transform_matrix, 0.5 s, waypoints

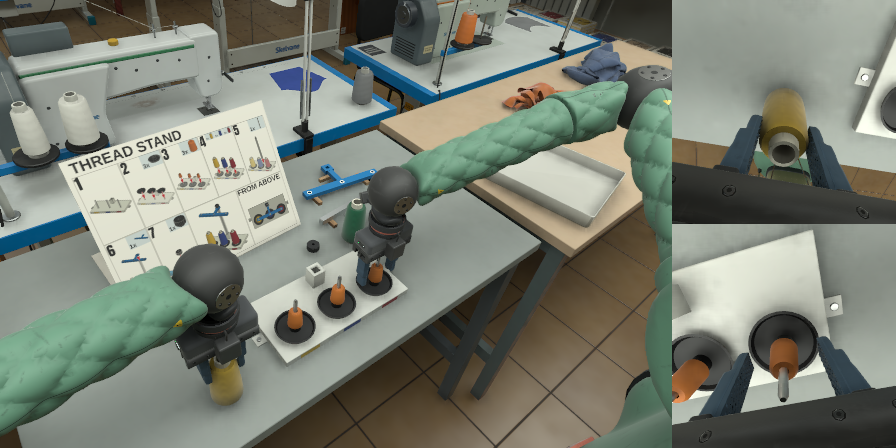R 593 -182 53, 0 0 -100, 0 -100 0, 66. L 549 178 87, 0 0 -100, -1 -100 0, 45. Base. Camera 164 304 745, 57 -48 -67, -59 -80 8
right matrix: 1.000 0.005 0.001 0.593 0.005 -1.000 0.004 -0.182 0.001 -0.004 -1.000 0.053; gripper: 0.066
left matrix: 1.000 -0.009 -0.003 0.549 -0.009 -1.000 0.001 0.178 -0.003 0.000 -1.000 0.087; gripper: 0.045
base: 0.000 0.000 0.000

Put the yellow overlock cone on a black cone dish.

right matrix: 1.000 0.005 -0.001 0.593 0.005 -1.000 0.003 -0.182 -0.001 -0.003 -1.000 0.069; gripper: 0.072
left matrix: 1.000 0.000 -0.001 0.551 0.000 -1.000 0.003 0.174 -0.001 -0.003 -1.000 0.103; gripper: 0.041
